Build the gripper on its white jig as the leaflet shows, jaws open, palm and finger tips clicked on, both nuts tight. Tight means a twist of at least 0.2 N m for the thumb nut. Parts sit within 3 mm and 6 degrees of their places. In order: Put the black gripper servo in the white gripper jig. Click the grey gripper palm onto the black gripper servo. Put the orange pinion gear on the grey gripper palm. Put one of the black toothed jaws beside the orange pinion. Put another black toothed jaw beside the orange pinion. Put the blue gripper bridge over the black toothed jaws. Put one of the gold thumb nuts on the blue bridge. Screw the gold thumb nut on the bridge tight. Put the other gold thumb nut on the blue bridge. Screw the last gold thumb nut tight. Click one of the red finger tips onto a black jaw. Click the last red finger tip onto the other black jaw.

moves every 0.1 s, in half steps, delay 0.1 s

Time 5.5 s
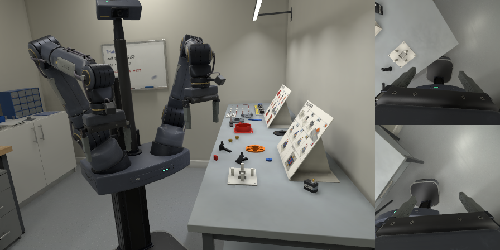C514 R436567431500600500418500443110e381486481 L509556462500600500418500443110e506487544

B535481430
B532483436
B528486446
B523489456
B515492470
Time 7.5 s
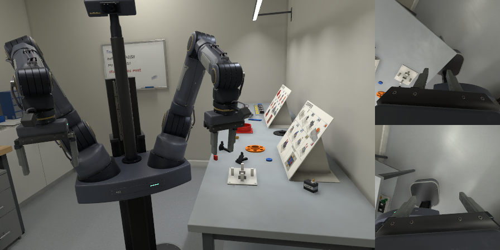C514 R407567411500600500405500468110e366486474 L527572439493598516407500463046e515489502

L609540550512496504500
L609540550512496504500
L607540549512496504500
L608540552512496504500
L609540550512496504500
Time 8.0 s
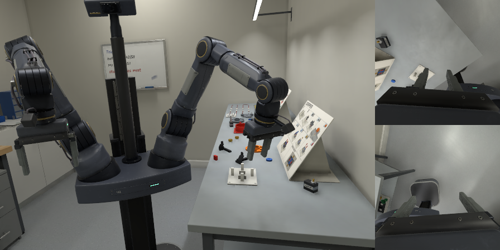C514 R407567411500600500405500468110e366486474 L557583452488596526409500459046e523494497

L607540549512496504500
L607540549513496505500
L607540549512496504500
L607540549512496504500
L607540549511496506500
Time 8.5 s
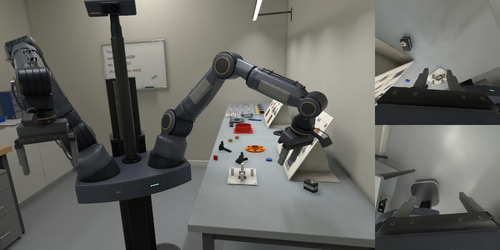C514 R407567411500600500405500468110e366486474 L585594464482591536410500456046e537508488

L602538546511496506500
L587532541510498503500
L569524532508498502500
L552518522506498501500
L527510514
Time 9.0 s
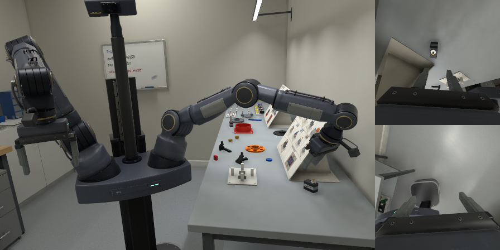C514 R407567411500600500405500468110e366486475 L609602474477587543412500453046e554532484

hold
hold
hold
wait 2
L497496501
L496496500
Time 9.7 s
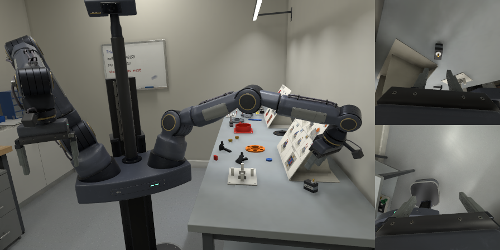C514 R407567411500600500405500468110e366486474 L611604475477587544412500453046e556538484

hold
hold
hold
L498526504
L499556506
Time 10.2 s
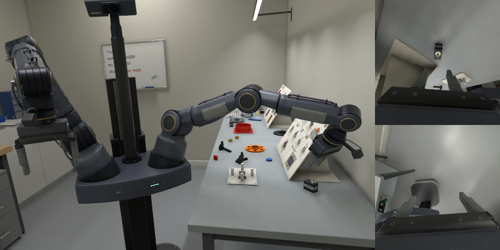C514 R407567411500600500405500468110e366486474 L611604475477587544412500453046e556538484

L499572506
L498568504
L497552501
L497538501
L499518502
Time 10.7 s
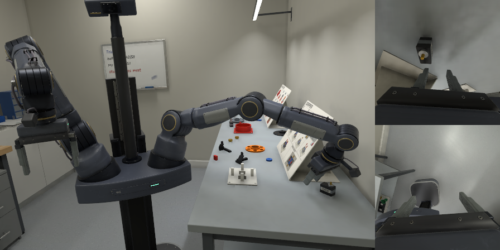C514 R407567411500600500405500468110e366486474 L611620476477587544412500453046e558545483

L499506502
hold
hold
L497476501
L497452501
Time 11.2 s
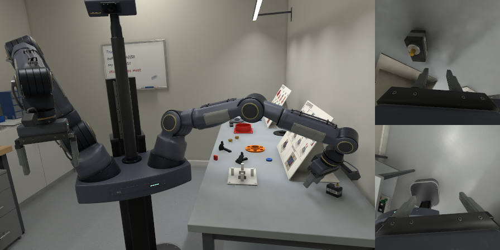C514 R407567411500600500405500468110e366486474 L611622476477587544412500453046e558546483

L497432501
L496428503
L497434501
L497446501
L497468501
